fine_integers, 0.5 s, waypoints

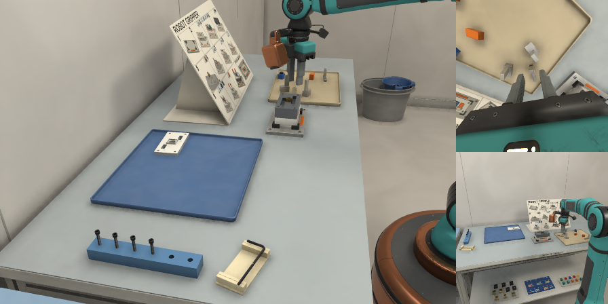R 622 -6 64, 0 0 -100, -85 52 0, 31. Camera 254 1189 495, 39 -78 -48, -90 -44 -2
62201,-579,6371,-15361,27366,24,3077

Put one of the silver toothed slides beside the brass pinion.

62191,-645,3501,-15366,27374,-106,3077
